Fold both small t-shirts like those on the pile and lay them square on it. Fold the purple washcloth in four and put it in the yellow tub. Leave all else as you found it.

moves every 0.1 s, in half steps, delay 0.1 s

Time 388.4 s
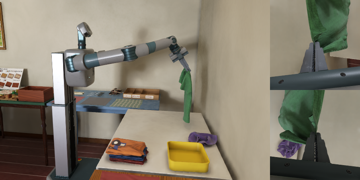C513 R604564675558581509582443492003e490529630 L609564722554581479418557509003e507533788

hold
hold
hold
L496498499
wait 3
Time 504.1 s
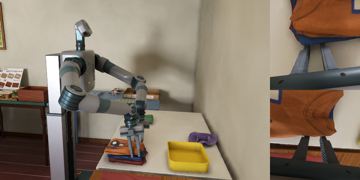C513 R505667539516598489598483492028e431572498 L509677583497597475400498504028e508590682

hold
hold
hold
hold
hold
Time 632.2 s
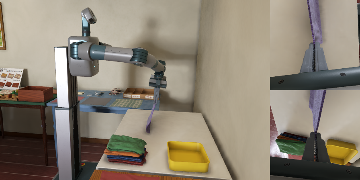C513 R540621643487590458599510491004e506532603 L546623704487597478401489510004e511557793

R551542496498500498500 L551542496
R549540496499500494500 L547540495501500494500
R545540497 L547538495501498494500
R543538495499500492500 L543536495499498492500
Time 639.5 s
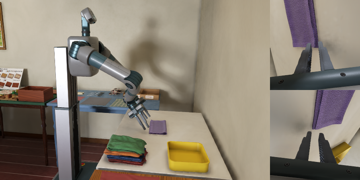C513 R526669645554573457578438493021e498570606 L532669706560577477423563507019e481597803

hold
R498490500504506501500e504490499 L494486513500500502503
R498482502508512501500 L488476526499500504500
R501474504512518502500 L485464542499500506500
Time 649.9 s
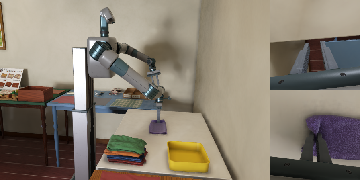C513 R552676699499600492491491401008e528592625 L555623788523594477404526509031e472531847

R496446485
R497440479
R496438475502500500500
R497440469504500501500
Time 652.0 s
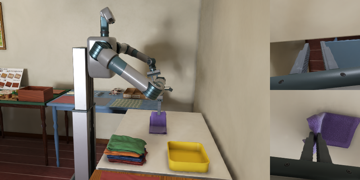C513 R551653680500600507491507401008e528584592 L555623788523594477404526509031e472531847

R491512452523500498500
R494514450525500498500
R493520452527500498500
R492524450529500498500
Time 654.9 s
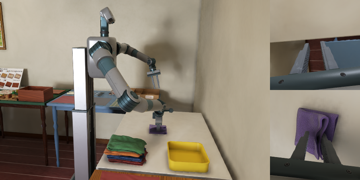C513 R547670653505583556492556417032e493590551 L555623788523594477404526509031e472531847

R494496461496500499500
R494496463496500499500
R494496463496500501500
R496496461496500501500
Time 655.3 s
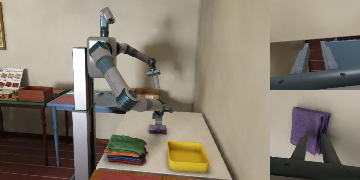C513 R547670646505584554492554416032e491587548 L555623788523594477404526509031e472531847

R496494463496500501500
R496496461494500499500
R494494463494500499505
R495482467488500500500
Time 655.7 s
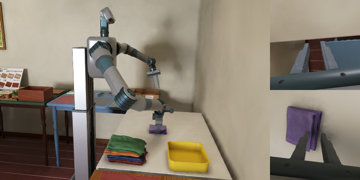C513 R546669640505586551492551415032e489585545 L555623788523594477404526509031e472531847

R496466473484500501503
R497456479479500503500
R497456481477500502500
R498468488
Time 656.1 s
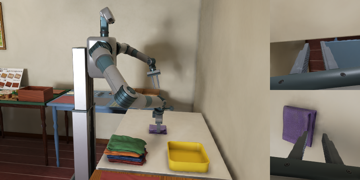C513 R546666635505589545492545411040e490581543 L555623788523595477404526509031e472531847

hold
hold
hold
hold
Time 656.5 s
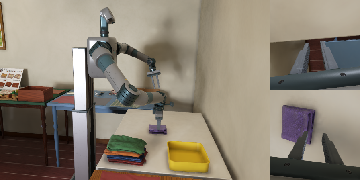C513 R546661634504593537491538408040e492579543 L555623788523594477404526509031e472531847

R498498510496500501500
R499496522489500502500e534502526
R500494540482498501500
R504494551475498502503
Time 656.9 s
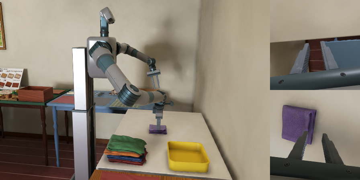C513 R546661636503594534491535407040e494580544 L555623787523595477404526509031e472531847

R506494566469500501500
R506496574465500503504
R505500582461500504500
R507506586459500504500
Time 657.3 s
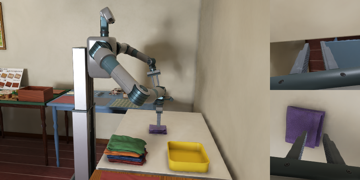C513 R547660647501599517491517402045e507582557 L555623788523595477404526509031e472531847

R506512588457500503500
R507520586457500501500
R506530578459500502500
R503540567463500502503
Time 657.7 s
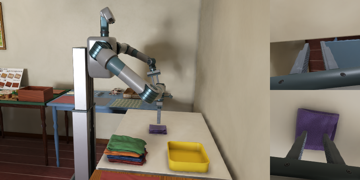C513 R549663663499600492491492401045e523586584 L555623788523595477404526509031e472531847

R502550549473500502500
R501554533484500501500
R500552514
R499542504
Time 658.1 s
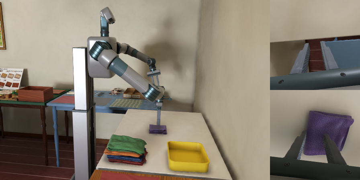C513 R549672671497597476491476403048e528590606 L555623788523594477404526509031e472531847

R498526500
R498510500500500498494
R498502498
R497500495500500498492
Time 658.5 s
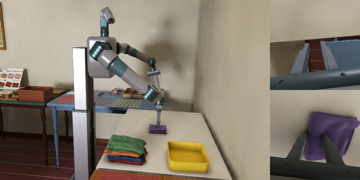C513 R549676671498597475491475404042e526592609 L555623788523594477404526509031e472531847

R497500491502500500500
R497500491502500500490
R498502489502500500490
R497502491500500500490
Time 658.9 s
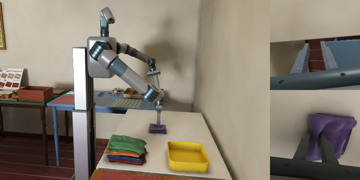C513 R549676671498597476491476403026e526592608 L555623788523594477404526509031e472531847

R498504489500500500490
R498504489500500500490
R496506489502500500490
R496506489
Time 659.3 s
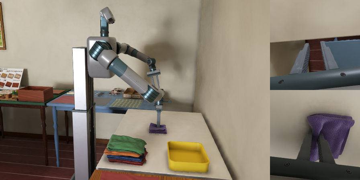C513 R549676670498597475491475404016e526592607 L555623788523594477404526509031e472531847

R496506489
R498506489500500500492
hold
hold
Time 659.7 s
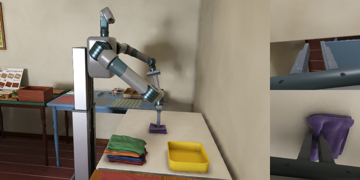C513 R549676669498597476491476403016e526592606 L555623788523594477404526508031e472531847

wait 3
R497494491
R496478487502500500500
R497462483
R497450481504500501500
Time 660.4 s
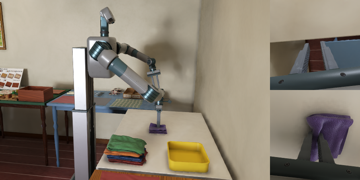C513 R549675668498597476491476403015e526591605 L555623788523594477404526509031e472531847

R499442482e515470470
R499438480504500499500
R500434474
R499432469504500501500
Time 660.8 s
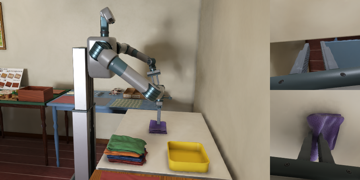C513 R549666665498598478491478403015e528587599 L555623788523594477404526509031e472531847

R502430462504500501500
R503428454
R505430442504500501500
R508430436
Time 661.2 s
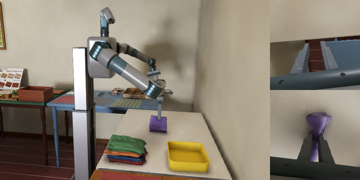C513 R550654659499598480491480402015e529581591 L555623788523594477404526509031e472531847

R510434427e497448429
R513436419502500500500e502428425
R516440411e496424420
R519444408502502500500e485434417
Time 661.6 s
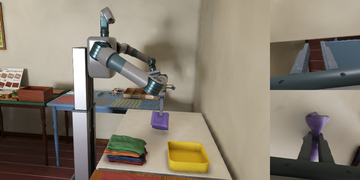C513 R552643648499598482492481402015e529572578 L555623788523594477404526509031e472531847

R523450404e474448419
R526454399502500500500
R530458398502500500500
R533462396
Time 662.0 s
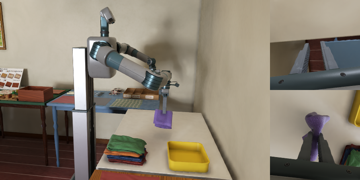C513 R556634631498598483491483402015e525562564 L555623788523594477404526509031e472531847

R533470396
R535476394
R537480395
R535484394
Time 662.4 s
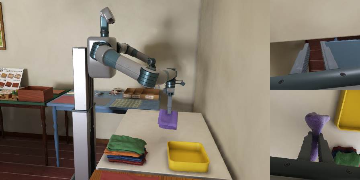C513 R562628614498599483491483402015e518556552 L555623788523594477404526509031e472531847

R535488394
R533492396498500498500
R530496398
R526498399
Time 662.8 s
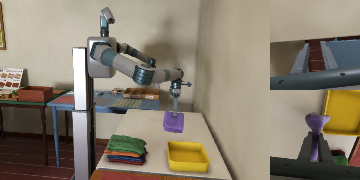C513 R568626596498599483491483402015e512552544 L555623788523594477404526509031e472531847

R524500403498500500500
R519502404e475482476
R519504408
R516506409498500500500
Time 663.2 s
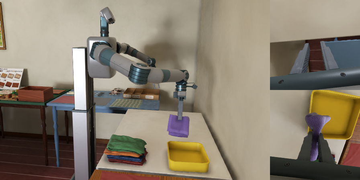C513 R573626579498598482491482402015e507549539 L555623788523594477404526509031e472531847

R514506415e480506487
R511506421496500497500
R508506424
R507506430
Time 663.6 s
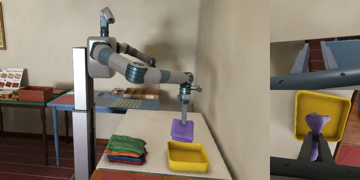C513 R576628564498598481491481402015e502549536 L555623788523595477404526509031e472531847

R506506434498500500500
R507506442
R506506450498500500500
R505504456
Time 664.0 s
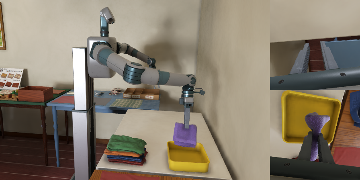C513 R577629552498598480491480402015e500548534 L555623787523595477404526509031e472531847

R500502472
R498498486
hold
hold
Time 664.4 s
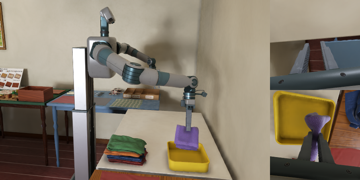C513 R578630547498598480491480402015e499548534 L555623787523595477404526509031e472531847

R498498500
hold
hold
hold
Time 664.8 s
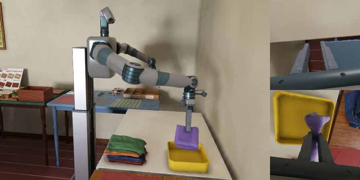C513 R578630546498598480491479403015e499548534 L555623787523595477404526509031e472531847

hold
hold
hold
hold
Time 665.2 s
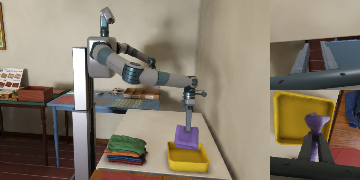C513 R578630546498598480491479403015e499548534 L555623787523595477404526509031e472531847

hold
hold
hold
hold
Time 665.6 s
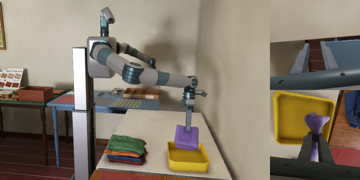C513 R578630546498598480491479403015e499548534 L555623787523595477404526509031e472531847

hold
hold
hold
hold
